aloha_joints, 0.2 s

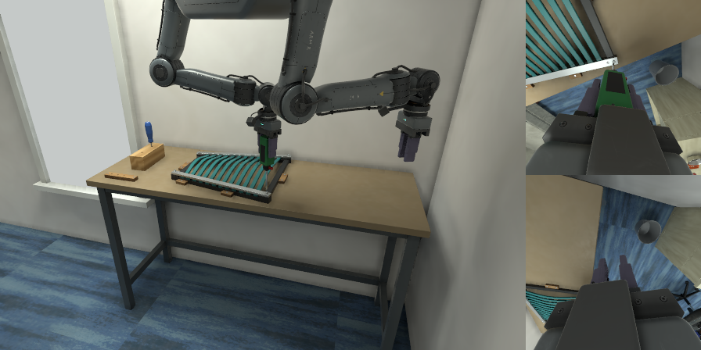R joints -14 -7 27 115 4 -99 6, 301 -391 286, 0 0 -100, -61 -79 0, 23. L joints -15 21 -57 110 19 -85 35, 174 52 209, 0 0 -100, -9 -100 -1, 46. Torso joints 758. Base. Camera -630 -729 641, 64 64 -42, 71 -71 0
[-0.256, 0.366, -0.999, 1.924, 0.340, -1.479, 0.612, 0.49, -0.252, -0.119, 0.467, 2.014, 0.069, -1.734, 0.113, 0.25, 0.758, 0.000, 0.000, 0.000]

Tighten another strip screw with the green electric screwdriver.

[-0.261, 0.350, -0.986, 1.891, 0.333, -1.455, 0.604, 0.39, -0.252, -0.119, 0.468, 2.014, 0.069, -1.734, 0.112, 0.25, 0.758, 0.000, 0.000, 0.000]
